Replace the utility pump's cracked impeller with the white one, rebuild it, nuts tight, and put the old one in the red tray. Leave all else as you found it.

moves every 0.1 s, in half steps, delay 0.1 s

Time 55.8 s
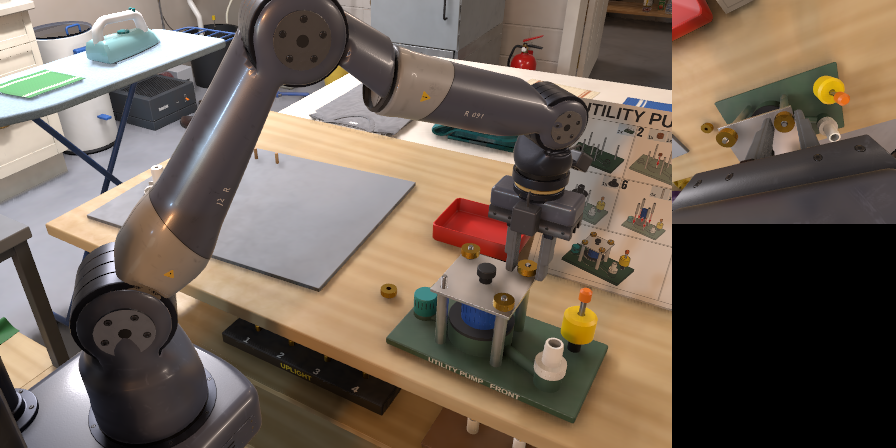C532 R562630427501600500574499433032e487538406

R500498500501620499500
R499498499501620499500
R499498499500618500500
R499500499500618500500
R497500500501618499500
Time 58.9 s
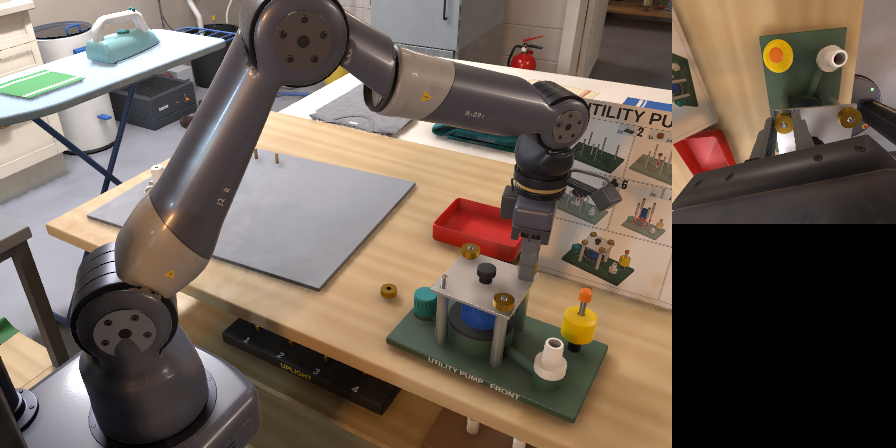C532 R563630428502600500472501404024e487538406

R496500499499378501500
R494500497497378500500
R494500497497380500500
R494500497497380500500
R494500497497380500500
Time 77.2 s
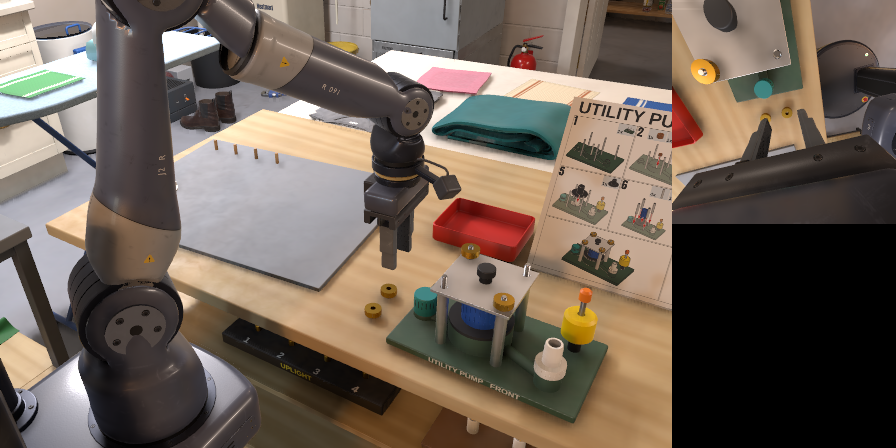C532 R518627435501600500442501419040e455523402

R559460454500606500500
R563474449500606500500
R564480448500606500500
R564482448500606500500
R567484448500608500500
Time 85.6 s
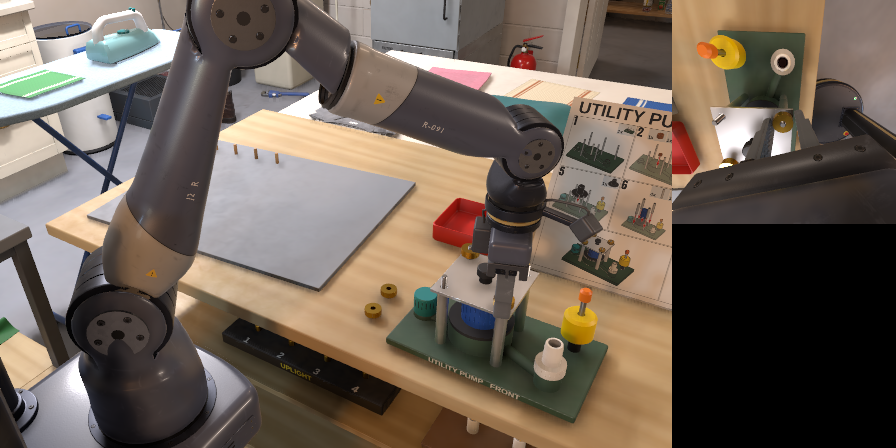C532 R550631410501600500463500407032e477531398

R499498499501612499500
R499498499501612499500
R497500500500610500500
R499500501500610500500
R500500500500610500500
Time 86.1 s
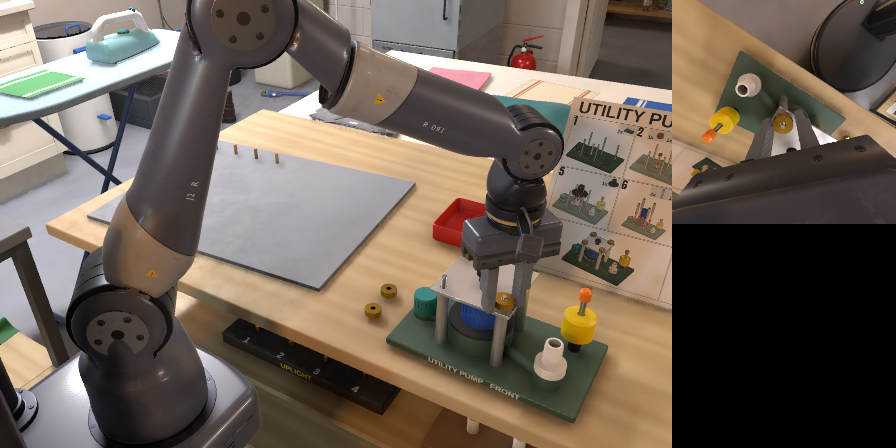C532 R550631410501600500401501485032e477531398

R500498500501592499500
R499498499501568499468
R499498499500540500500
hold
R499500501
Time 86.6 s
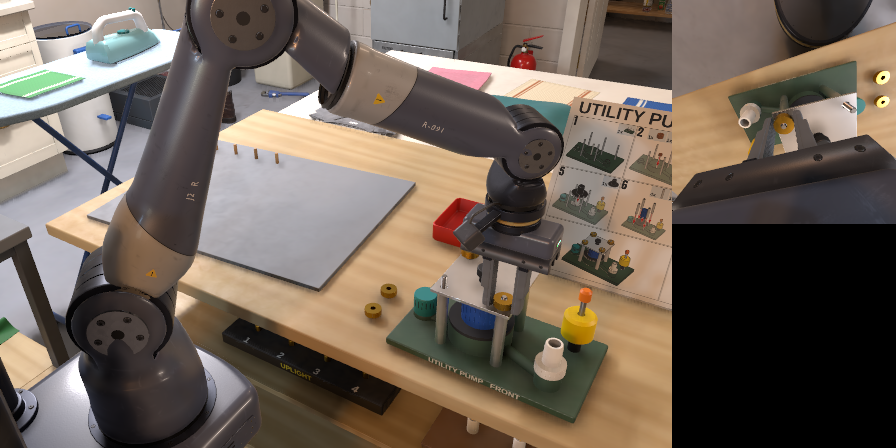C532 R550631409501600500417501556025e477531398

hold
hold
R499500501500450500500
R499500501500400500500
R499500501500380500500
R499500501500380500500
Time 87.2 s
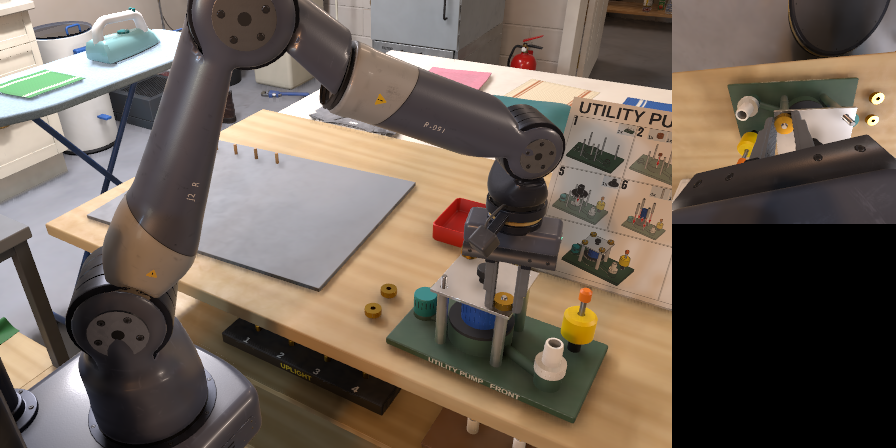C532 R550631409501600500403501524024e477531398

R496500502500380500500
R496500502499380499500
R496500502499380499500
R496500502499378501500
R494500500499380501500
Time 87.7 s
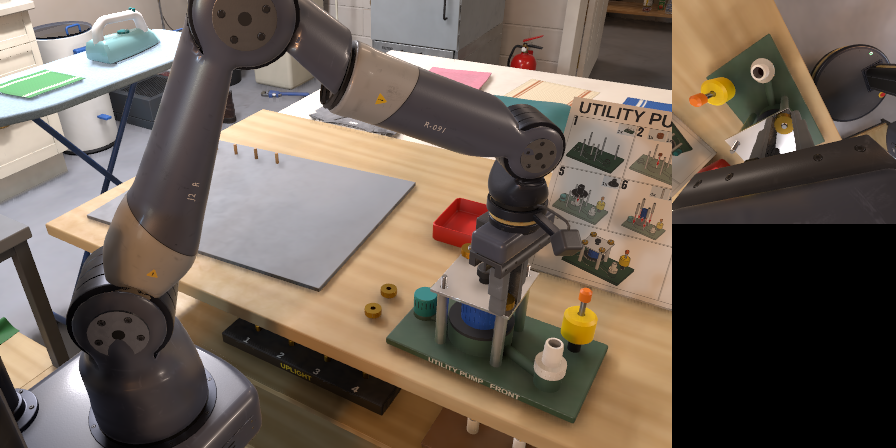C532 R551631410502600500435501424024e477531398

R494500500499382501500
R493500499499380501500
R493500499499378501500
R493500499497380500500
R494500497497380500500
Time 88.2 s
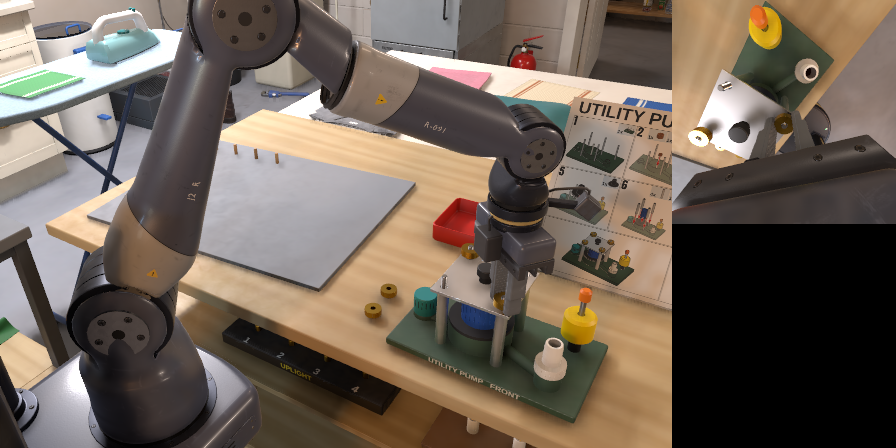C532 R551630410502600501540500408024e477531398

R494500497497380500500
R496500496497380500500
R496500496497380500500
R496500496496382499500
R496500496496380499500
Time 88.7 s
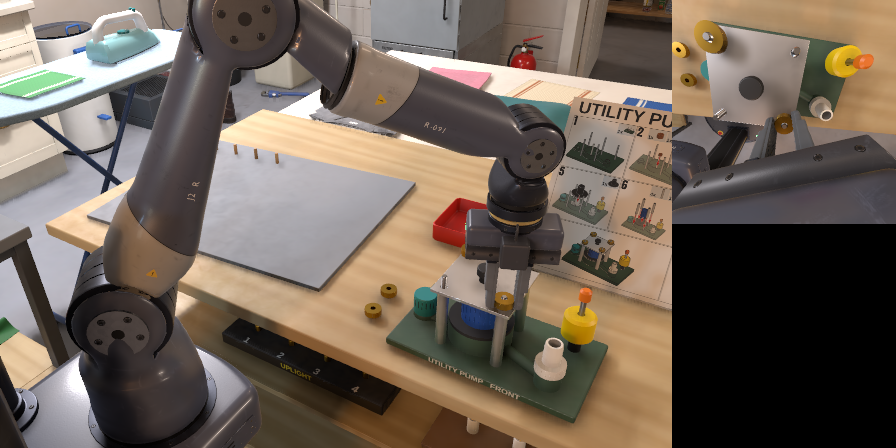C532 R550630410501600501600499495024e477531398

R497500494497380500500
R498500496499380499500
R498500496499384499500
R498500496499402499500
R500500497499424499510
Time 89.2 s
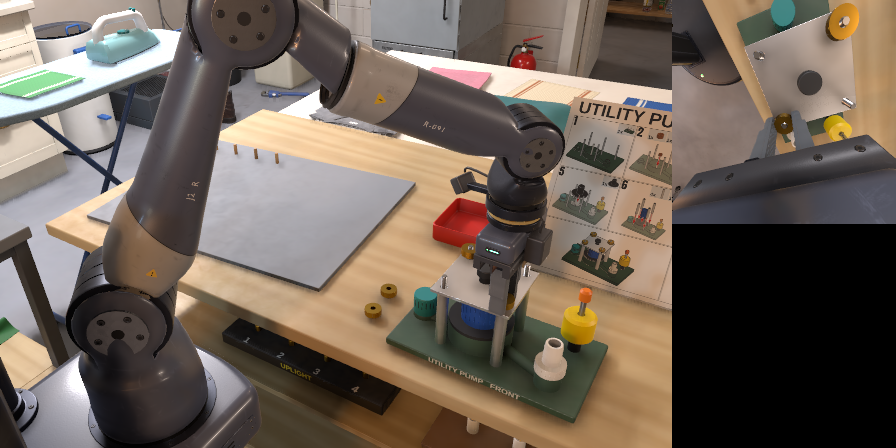C532 R550630410501600500550499587024e477531398

R500500497499458499508
R499498499499484499500
hold
R500500500500508500500
R500500500500550500500
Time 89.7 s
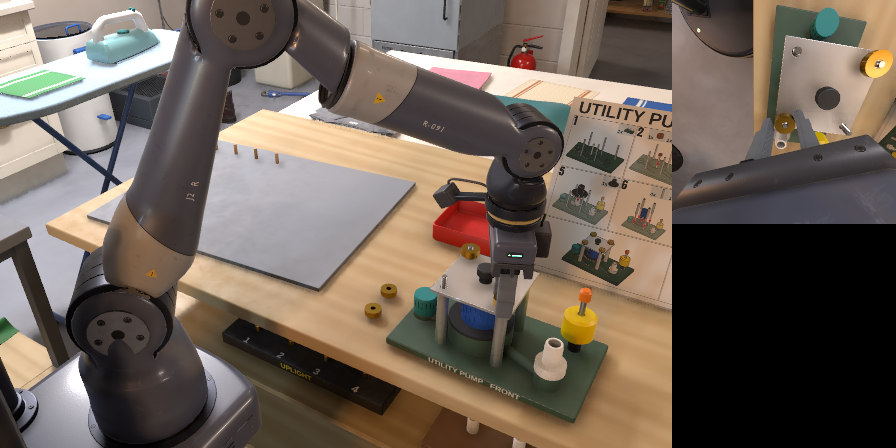C532 R550630410501600500516500599032e477530398

R500500500501594499500
R499498499501616499500
R499498499500620500500
R500498500500620500500
R499500501500618500500
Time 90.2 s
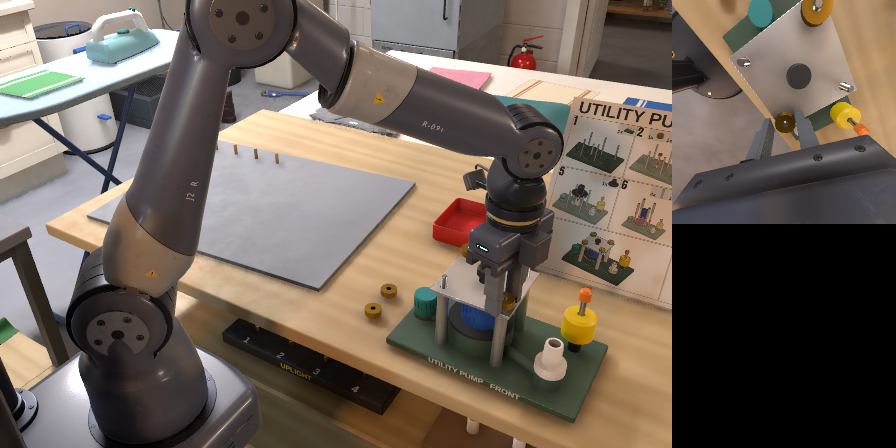C532 R550630410501600500583499556032e477530398

R499500499501618499500
R499500499501620499500
R499498499501618501500
R499498501501620501500
R500500500500620500500
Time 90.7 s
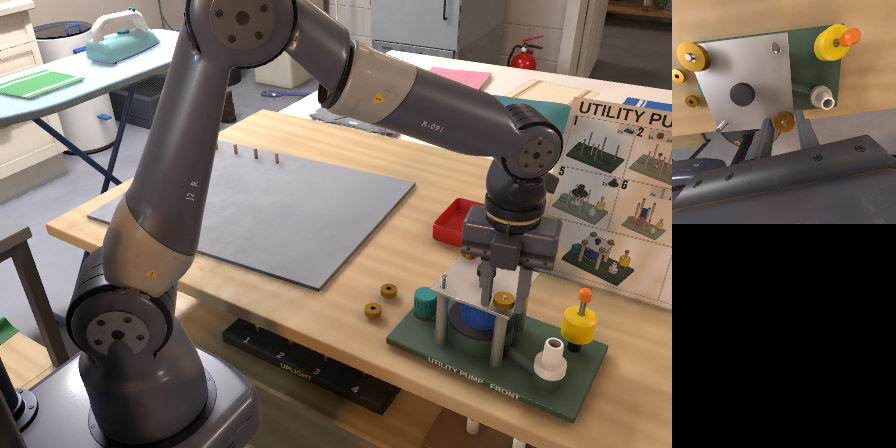C532 R550630410501600500587499450032e477530398

R500500500500618500500
R500500500501620499500
R499500499501618499500
R497498500500618500500
R497498500500618500500
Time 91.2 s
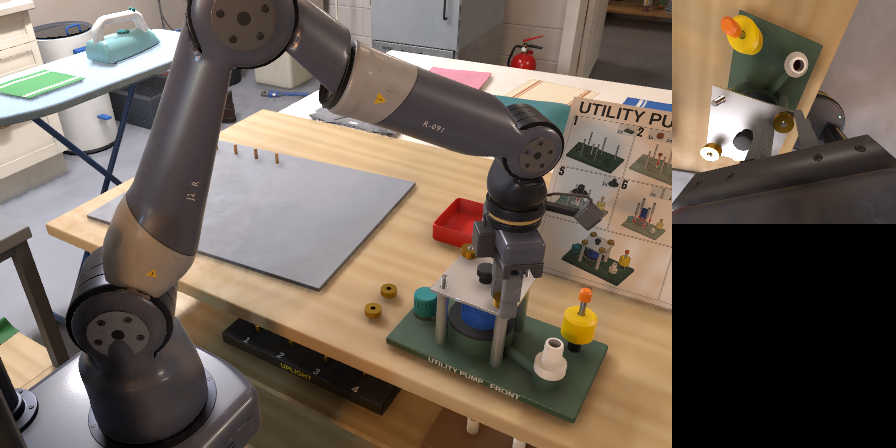C532 R550630410501600500493500400032e477531398

R500500500501618499500
R500500500501620499500
R499498499501618499500
R499498499500618500500
R499500499501620501500
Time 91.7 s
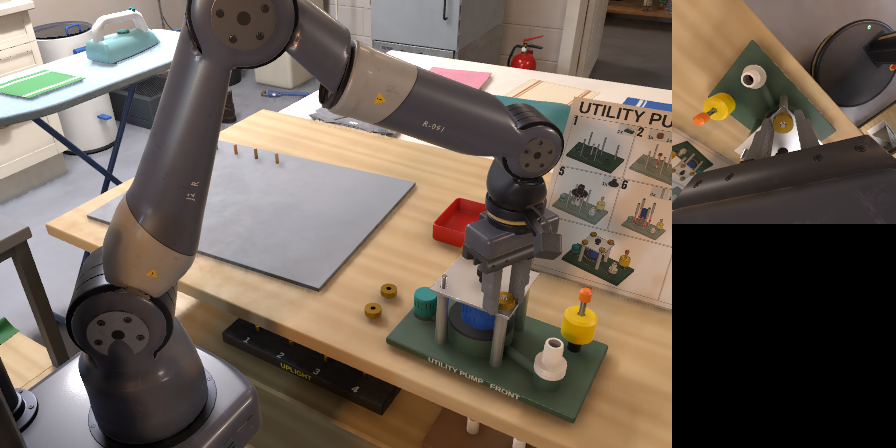C532 R550630410502600500407501462032e477530398

R500500500501620499500
R500500500501620499500
R499498501500616500500
R499498501500598500500
R499500501500576500468
